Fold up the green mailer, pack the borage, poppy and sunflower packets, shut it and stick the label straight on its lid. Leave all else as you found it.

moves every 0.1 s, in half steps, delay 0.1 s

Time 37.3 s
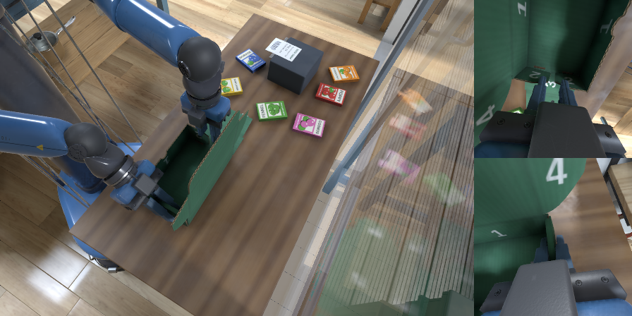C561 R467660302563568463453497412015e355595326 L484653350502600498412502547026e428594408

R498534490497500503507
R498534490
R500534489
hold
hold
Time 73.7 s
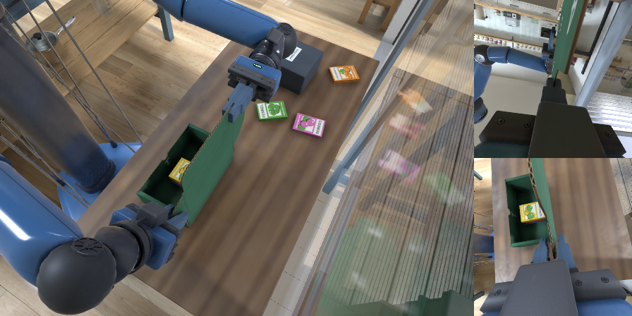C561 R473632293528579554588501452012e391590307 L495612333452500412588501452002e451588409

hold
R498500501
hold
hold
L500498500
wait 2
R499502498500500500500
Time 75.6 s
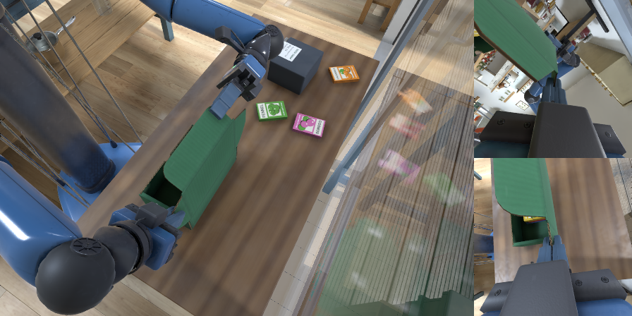C561 R473632293528579554588501452006e391590307 L489616337452500412542413477002e445590411

L498528501451498412500
L504526498453500416500
R498500501 L507524497458500422500
L507518497464498437500
L507510497474498455500
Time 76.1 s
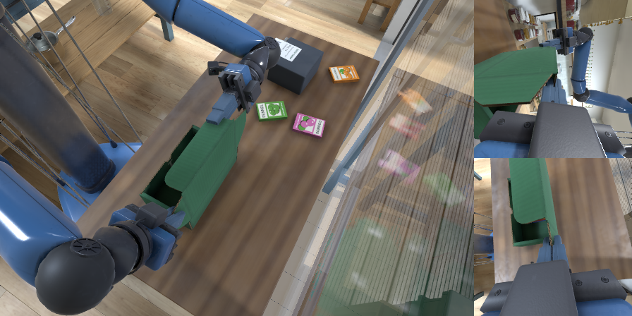C561 R473632293529579554588501452006e391590307 L488624337451500413466408519002e448589410

L504504498485498476500
L500498500496498495500
L496490502511498526500
L493482505527498554500
L493476505536498569500
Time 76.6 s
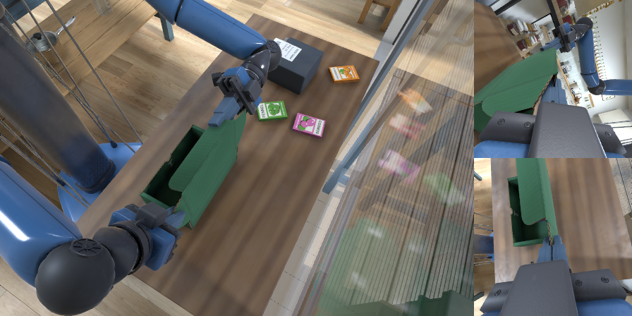C561 R473632293529579554588501452006e391590307 L489625337452501412450417527002e449589410

L495474504539498575500
L498474501538498573500
L502478499531498563516
L502486499518498538500
hold
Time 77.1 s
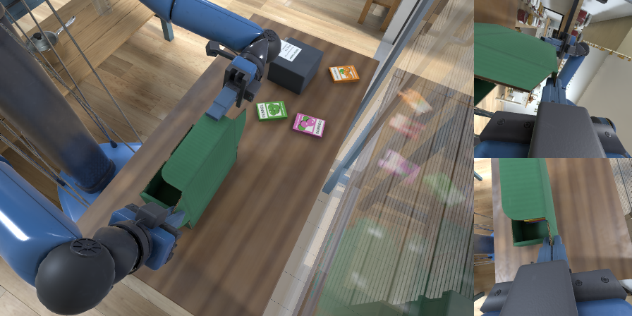C561 R473632293528579554588501452006e391590307 L488619337451501413512401493002e445590411

hold
hold
hold
L521498534502504490500
L539498566504508474505
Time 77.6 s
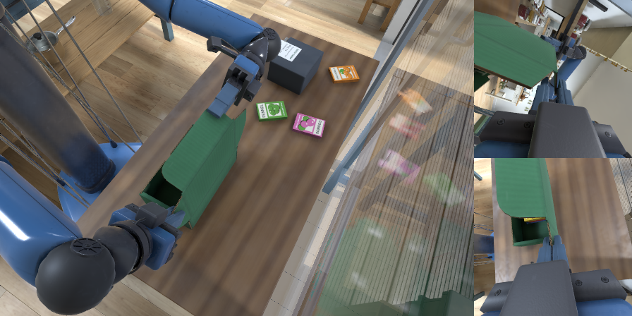C561 R473632293528579554588501452006e391590307 L488618338452500412522403488018e444591412

L538498558503512446500
L526502535501518421508
L519502520498522409500
L519504514496526408503
L517506510495534413500
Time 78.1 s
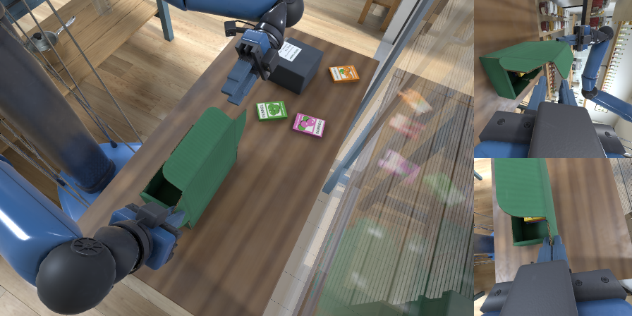C561 R473632293528579554588502452006e391590307 L497618350450534420458410489029e449589414

L518506507494540415500
L519508505494546420500
L519512503496552424505
L519514498497554423500
L517516493497554427500
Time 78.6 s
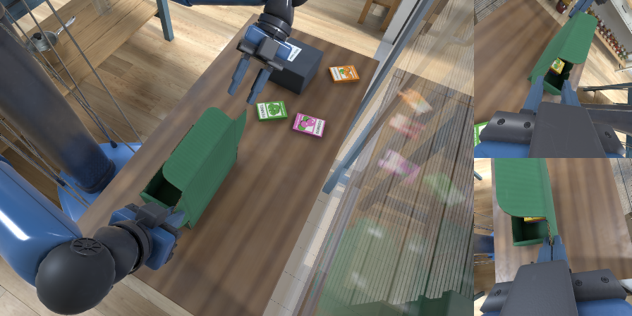C561 R473632293528579554588501452006e391590307 L502621351459566437409467524034e450589411

L506528484500540448500
L494538476500524470500
L487544471499510487500
L486540471498502496466
L491524484
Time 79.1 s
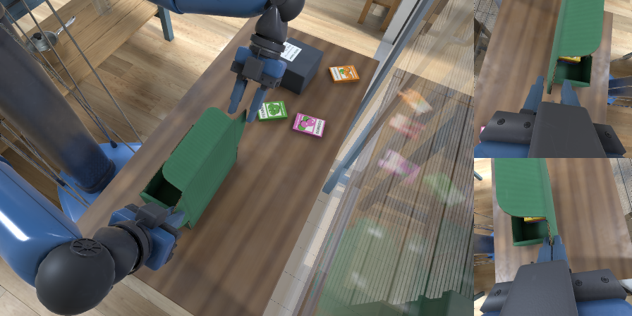C561 R473632293528579554588501452006e391590307 L502630345469578446412498548034e447589408

L496508495
hold
hold
hold
hold
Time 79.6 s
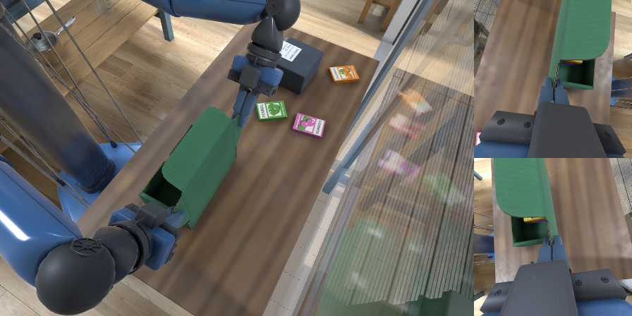C561 R473632293528579554588501452006e391590307 L501632344469578446412499548006e446590408

hold
R496500502500520500500 L496498502500480500500
R493500505500540500500 L493498503502460499500
R489502509498554501500 L487498506502446499500
R486502513498564501500 L483500505502436499500
R487502514498570501500 L482500503502430499500
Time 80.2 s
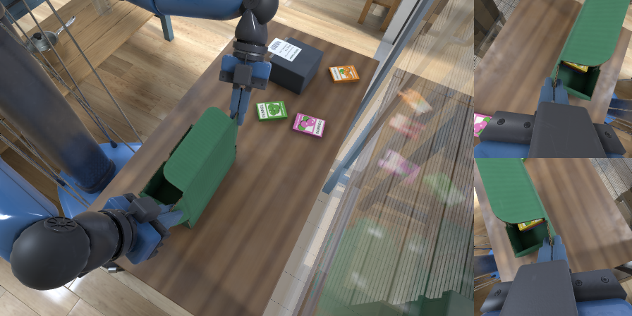C561 R472632294544579543568501427006e383593313 L500632345488578439402499518006e436593412

R491502515498574501500 L484500498503428501500
R496502515498574501500 L485500496503426501500
R498504516498572501500 L486502493503428501500
R498504516499572498500 L486502493499430498500
R497506519498570494500 L483504492496432495500
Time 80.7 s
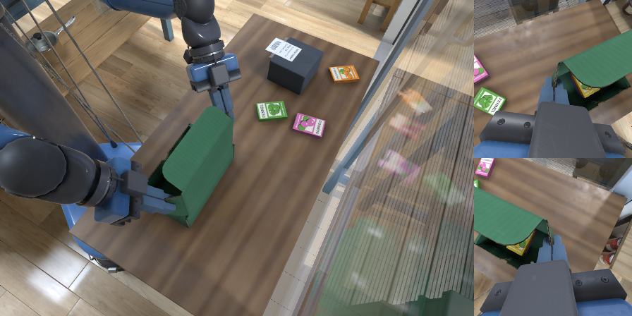C561 R470632298560580507512500401006e363596327 L495632345526579445410499456006e415596421

R496508517495566489500 L482506493493436494500
R494510518496560485500 L482506493490440491500
R494512516495552478500 L483510496487446486500
R492514517493544473500 L482512499483454481500
R487518514490530467500 L480516504478470475500
